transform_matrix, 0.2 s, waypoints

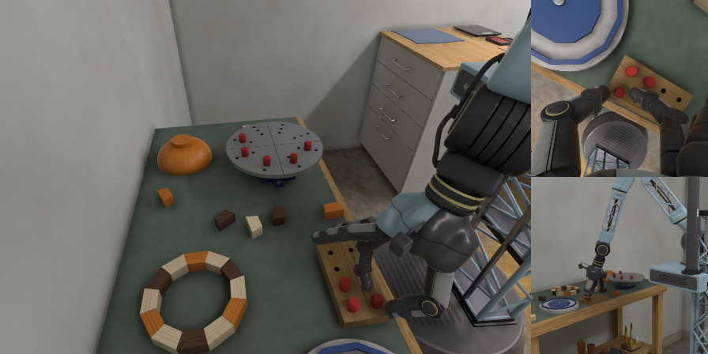R 503 360 58, 30 13 -95, 53 -85 5, 26, tips 0 -26 176, 30 125 157, 0 23 178, -30 125 157. Base. Camera 693 597 490, -4 -78 -63, -100 6 -1
matrix: 0.797 0.526 0.297 0.503 0.512 -0.849 0.131 0.360 0.321 0.048 -0.946 0.058; gripper: 0.026; thumb: 0.000 -0.026 0.176; index: 0.030 0.125 0.157; middle: 0.000 0.023 0.178; ring: -0.030 0.125 0.157
base: 0.000 0.000 0.000

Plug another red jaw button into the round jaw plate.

matrix: 0.796 0.526 0.299 0.503 0.511 -0.849 0.132 0.359 0.323 0.048 -0.945 0.050; gripper: 0.020; thumb: 0.000 -0.022 0.176; index: 0.030 0.124 0.157; middle: 0.000 0.019 0.178
